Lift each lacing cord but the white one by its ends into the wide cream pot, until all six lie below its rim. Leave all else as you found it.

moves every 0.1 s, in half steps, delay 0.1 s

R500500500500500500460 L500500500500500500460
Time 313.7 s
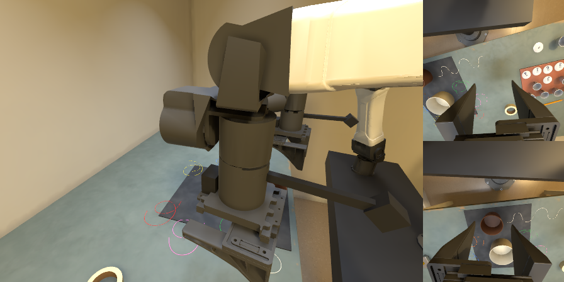C525 R562574366499600500456499410075 L518568293499600499456499410075

R495498527502498504460 L499500524502502504460
R487496570505498512463 L494502559505504512460
R481492603508496517500 L489504590508504517472
R478488617508496519500 L487504602510504519500
R476488617508494519500 L485504602510504517500
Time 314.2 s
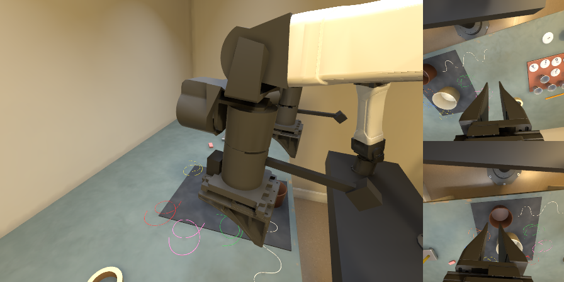C525 R559574380492600503458500409023 L517568305492600504454500411023

R480492613508494519500 L484504600510506517500
R482494613508494521500 L482508600508506519500
R482494615508496521500 L485510602508506519500
R482494615508496519500 L487512602510504519500
R481494609508496519500 L487512602512504519500
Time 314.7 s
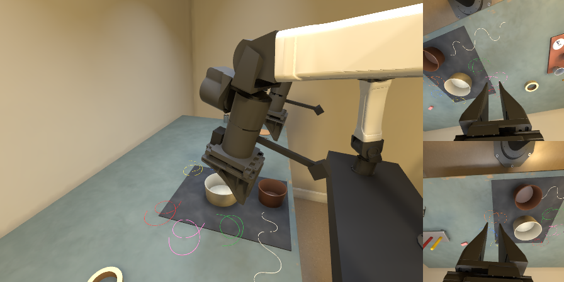C525 R554572408476597510461500408023 L514570329478597513449500414023

R488494580508496515500 L488510578507504513500
R496494539 L492506543503502508500
hold
R500496504
L497500506500500502540
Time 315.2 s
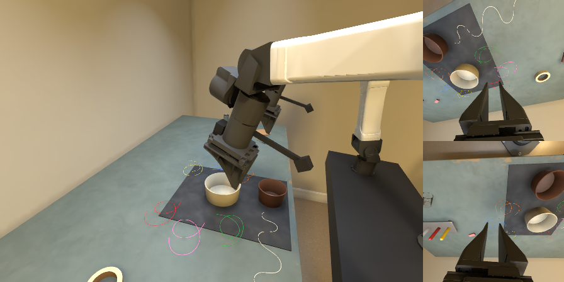C525 R552572421469594513463501407023 L513571341471594518448500415023

L496514504500490500540
L496532500500478496530
L496550498497468492500
L497560494495464490500
L495562490495462490500
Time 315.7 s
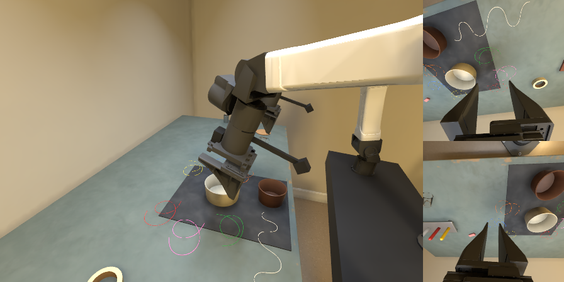C525 R552572422469594513463501407023 L513577341472595514461501408064

L493560487495462490500
L493558487497462492500
L495560486497462492500
L497560488497462490500
L497562490497462490500
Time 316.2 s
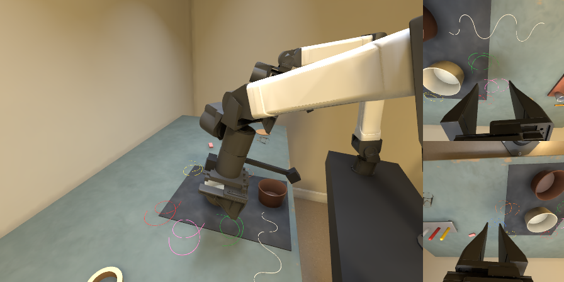C525 R552572422469594513463501407023 L512589339476597504491502400064

L497562488499462490500
L497560488499464490500
L499560488501464490500
L501560490501464490500
L503548490501470490500
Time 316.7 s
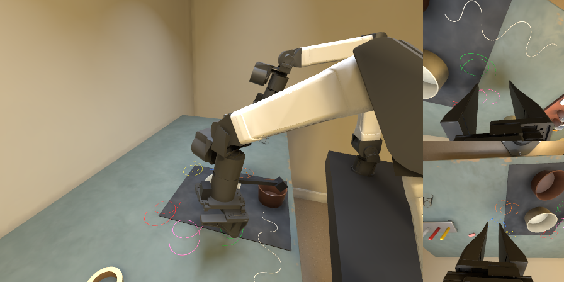C525 R552572422469594513463501407023 L511602337483598499522502402064

L501528494
hold
hold
L504510498500498498488
hold
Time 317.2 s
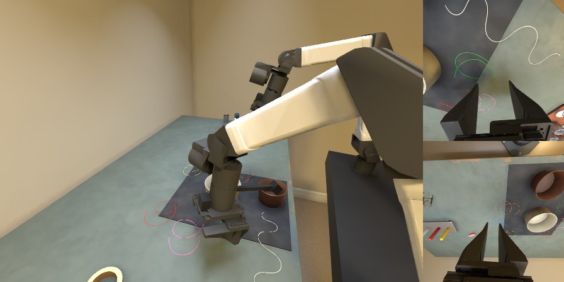C525 R552572422469594513463501407023 L511606337485599498531502405063

hold
hold
L499530494500498498463
L497552490
L501556488
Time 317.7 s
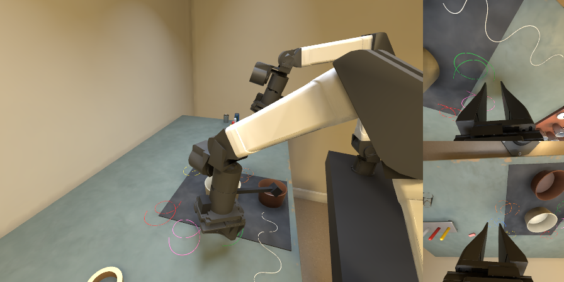C525 R552572422469594513463501407023 L511609337485599498531503405019

L503542492
L503530494
L503528494
L505526493
L503522494
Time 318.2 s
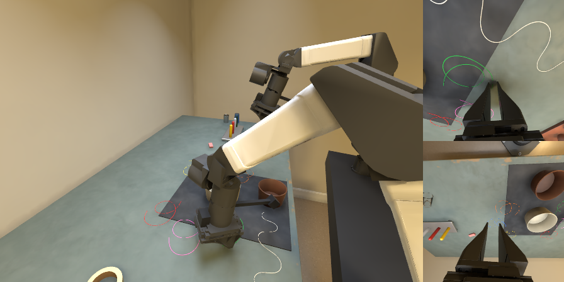C525 R552572422469594513463501407023 L510616336485599498532503405015

hold
L504516496
hold
hold
L504522496
L502526496
L501526494
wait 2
L504526496498500496491
hold
L500526498
hold
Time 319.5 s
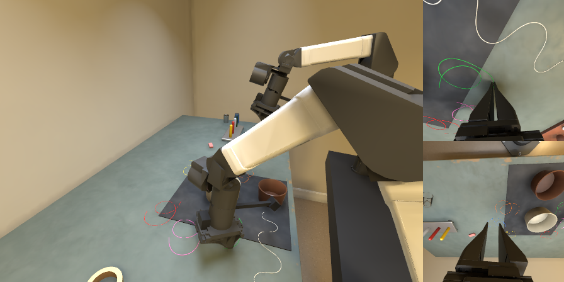C525 R552572422469594513463501407023 L511617334486599497532501405002

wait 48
L500500500500500500500
hold
hold
hold
hold
L496502502502500502511
hold
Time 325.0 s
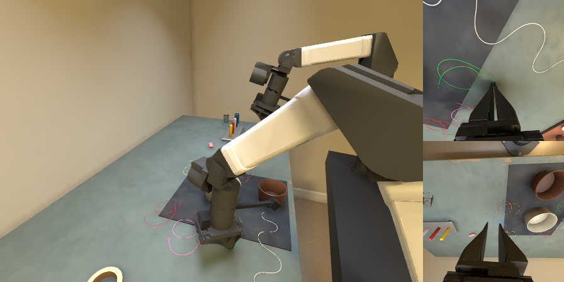C525 R552572422469594513463501407023 L511617334487599496531501405002

L500502502500500500500
hold
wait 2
L500502500500500500493
hold
hold
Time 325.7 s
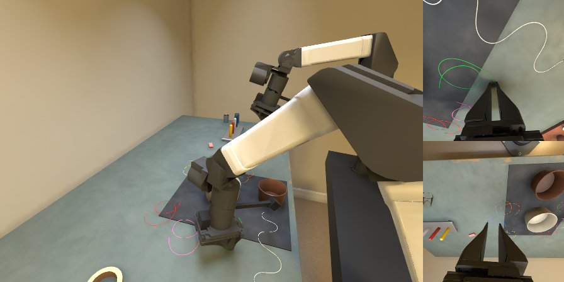C525 R552572422469594513463501407023 L511617335486599497531501405002

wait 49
L498476502499498506500
L496448504495498515500
L493416507494498521500
L491398513496502523500
L492398517499514524500
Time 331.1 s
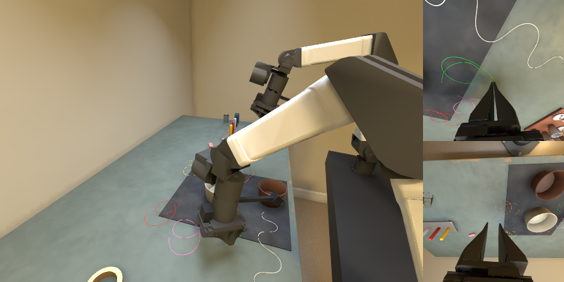C525 R552572422469594513463501407023 L511610334480598492532499405002

L494406519497524524500
L499414524497530524500
L499414530497534524500
L498416536499534526500
L496414541501534526500
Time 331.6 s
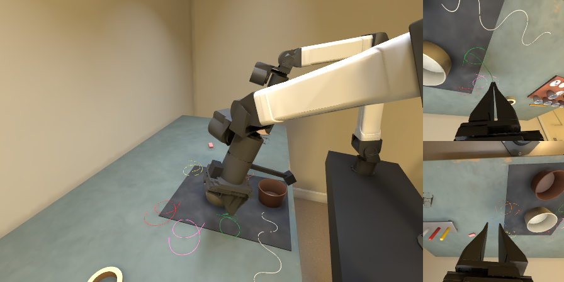C525 R552572422469594513463501407023 L511589339461592495513501401002

L496416541501534526500
L496420541503534526500
L496422543503534526500
L495420547505534526500
L495418549509534525500
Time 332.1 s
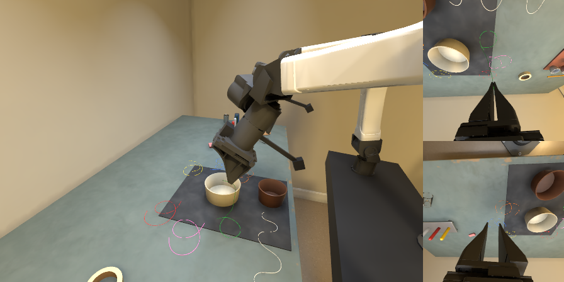C525 R552572422469594513463501407023 L510574347446584507487500401002

L495418549511534525500
L497418549511534525500
L497418549513534525500
L497416547515534525500
L499414546514534523500
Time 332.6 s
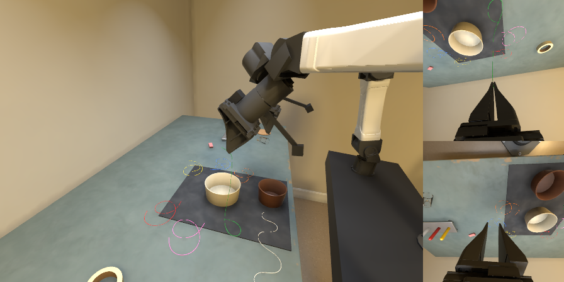C525 R552572422469594513463501407023 L509557360436571530457500410002

L501414546516534522500
L501414544518536522500
L500412540520536520500
L500408538520536520500
L499404532522534518500
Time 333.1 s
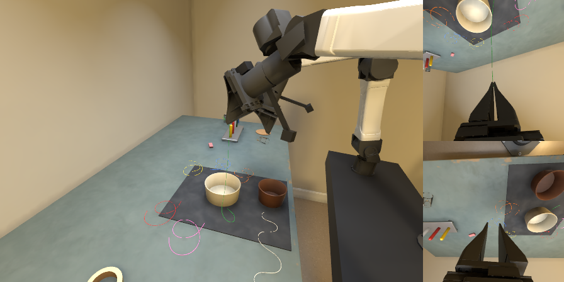C525 R552572422469594513463501407023 L508541370438556555434499425002

L497402524522534518500
L497402514524534518500
L501404508522530516500
L502428502517520510500
hold
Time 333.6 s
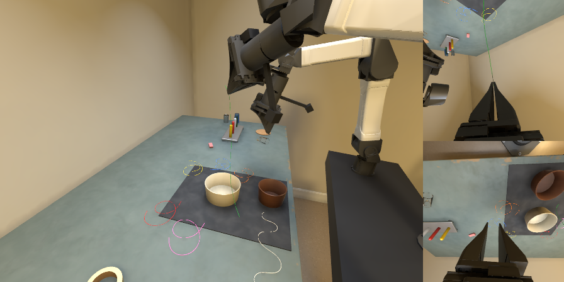C525 R552572422469594513463501407023 L508522376451539578415500447002

hold
hold
hold
hold
hold
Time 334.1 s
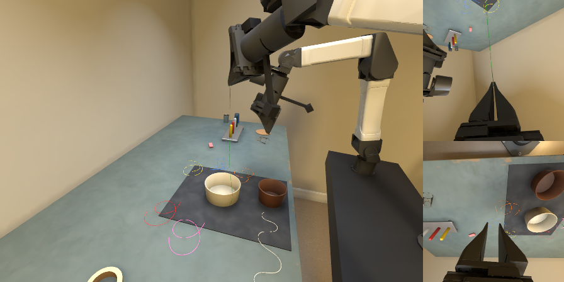C525 R552572422469594513463501407023 L509519376454536581413501450002

L500448498507500507500
L500414498511500509500
L496394498515500510500
L496418502511502507500
L494490521496502496500
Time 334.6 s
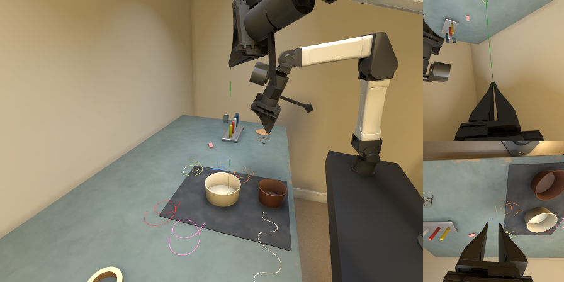C525 R552572422469594513463501407023 L509505376452528583413500450002

L490560537481502490500
L488606539470502485500
L497616532470502483500
L504612518472502485500
L505612506476502486500
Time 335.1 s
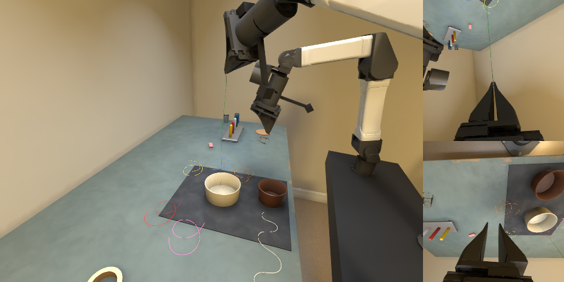C525 R552572422469594513463501407023 L507515382456541580413500452002

L502620502474500487500
L500626502472500485500
L496620502474500487500
L498622502474500487500
L496628502472500485500
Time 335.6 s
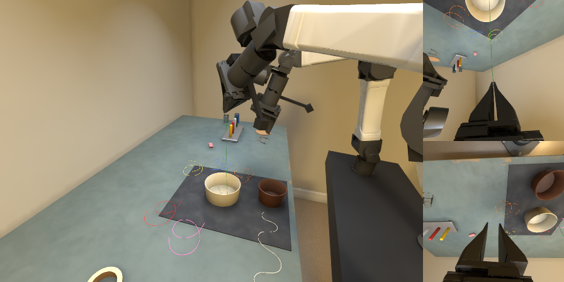C525 R552572421469594513463501407023 L507542383462561570412500452002

L494630505472500485500
L496634502472500485500
L498634498472500485500
L500632498472500485500
L500632498472500483500
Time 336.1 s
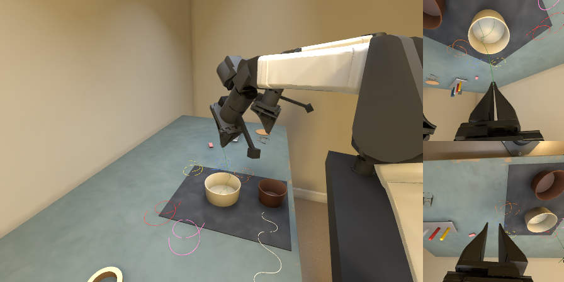C525 R552572422469594513463501407023 L507567384469576557412500452002

L498630496472500483500
L498624496472500485500
L500620496474498487500
L498610496476498486500
L496576496483498490500
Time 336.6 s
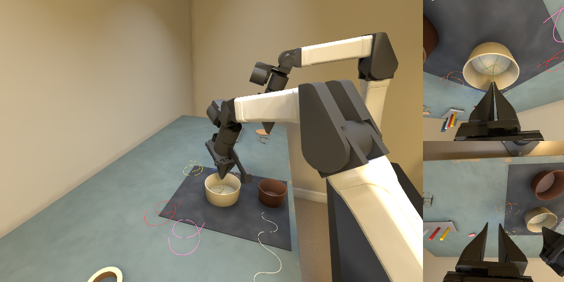C525 R552572422469594513463501407023 L508600384480591537412500453002

L498538496
hold
hold
hold
L498506496
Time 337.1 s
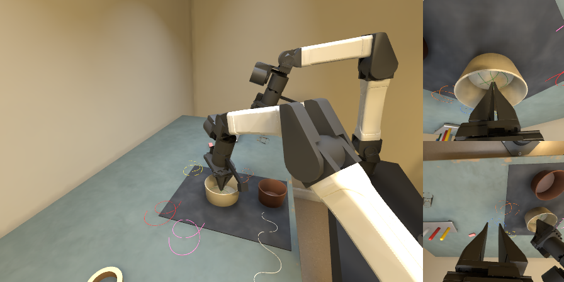C525 R552572422469594513463501407023 L508609384483594531412500452002

L498506496498500500521
hold
hold
hold
L498496496
L496468498502500502500
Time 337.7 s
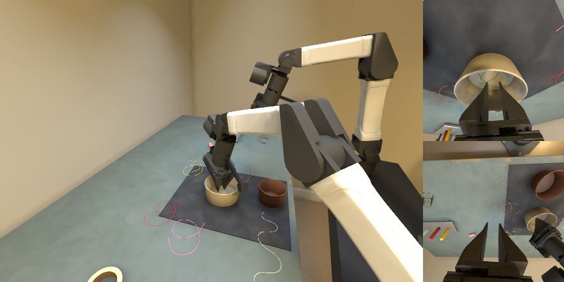C525 R552572422469594513463501407023 L508609384483594531412500452023

L494436501506500503500
L494412503511500505500
L494404505511500507500
L494424505511500507500
hold
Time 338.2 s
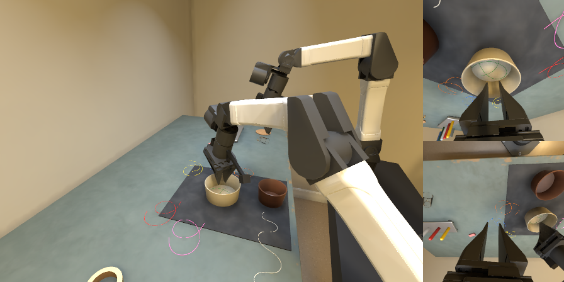C525 R552572422469594513463501407023 L508599384483593532412500453023

hold
hold
L474484466498500500500
L453484433494500497500
L436488410489498495500
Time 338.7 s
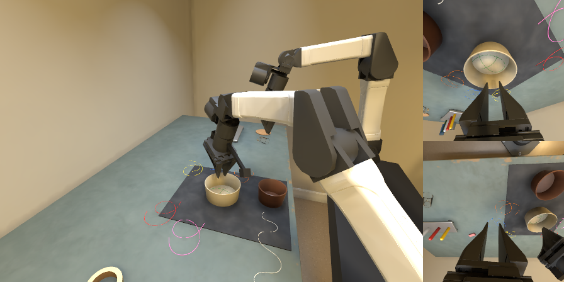C525 R552572422469594513463501407023 L506595383481592534412500453023

L434492408489498495500
L436496410489500495500
L440500412489502493500
L445506413489502493500
L444516411489500493500
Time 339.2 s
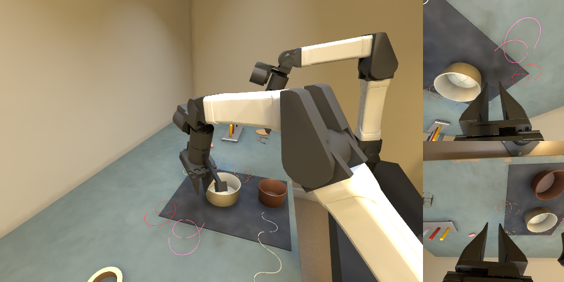C525 R552572422469594513463501407023 L490596361485596524412499452023

L443528414489500493500
L445544413487500491500
L449562417487500489500
L454566428487500489500
L471546455
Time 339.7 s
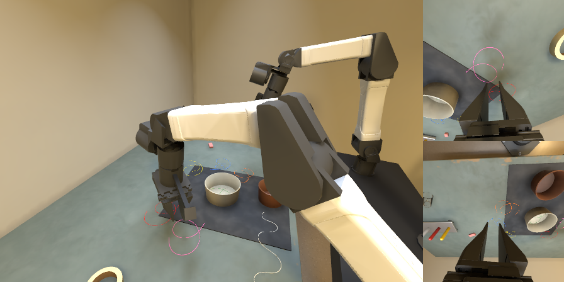C525 R552572422469594513463501407023 L476602341489598515412498452023

L486520481
hold
hold
L500528500500492500500
L502550502500484500500
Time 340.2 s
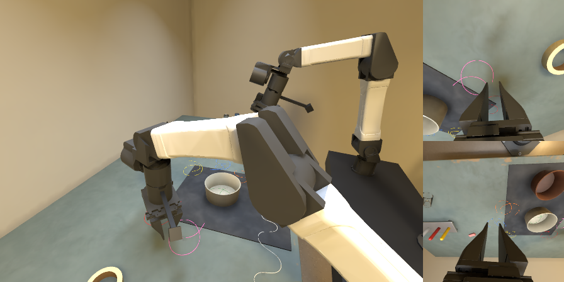C525 R552572422469594513463501407023 L472607335492599512412499452023

L506554497498486498500
L505544493498492498500
L505538491
L509536493
L508530495
